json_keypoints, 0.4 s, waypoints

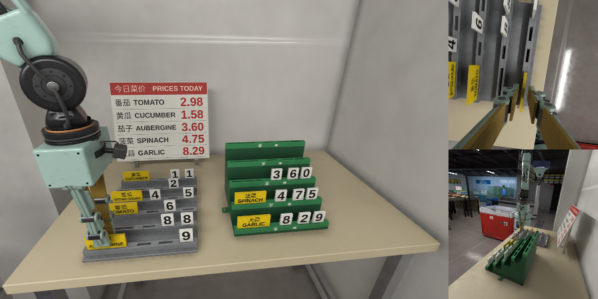R 554 199 64, 1 0 -100, 0 -100 0, 22. Base. Camera 783 -219 456, 11 90 -41, 99 -12 1
{"arm": {"points": [552.6, 198.7, 183.5, 553.9, 220.0, 63.6, 553.8, 178.1, 63.5]}, "base": [0.0, 0.0, 0.000]}

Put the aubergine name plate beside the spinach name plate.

{"arm": {"points": [553.7, 198.9, 176.5, 553.9, 209.0, 56.6, 553.8, 189.0, 56.5]}, "base": [0.1, 0.0, 0.000]}
